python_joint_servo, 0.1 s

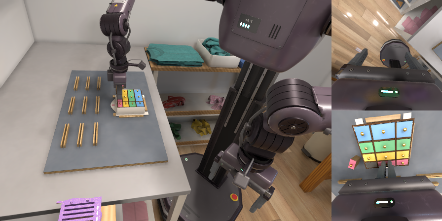R joints 89 80 -122 112 -59 -12 154, 341 -376 65, 0 1 -100, 57 82 0, 6. L joints 81 46 -102 110 -75 -12 153, 407 177 111, 0 0 -100, 0 -100 0, 110. Torso joints 806. Base. Camera 771 192 564, -63 -47 -62, -67 73 14
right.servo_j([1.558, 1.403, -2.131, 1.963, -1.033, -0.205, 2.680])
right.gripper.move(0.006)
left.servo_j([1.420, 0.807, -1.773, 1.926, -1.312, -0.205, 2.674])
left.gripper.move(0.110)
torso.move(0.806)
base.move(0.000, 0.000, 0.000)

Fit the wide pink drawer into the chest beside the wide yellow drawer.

right.servo_j([1.555, 1.404, -2.133, 1.962, -1.027, -0.207, 2.672])
right.gripper.move(0.021)
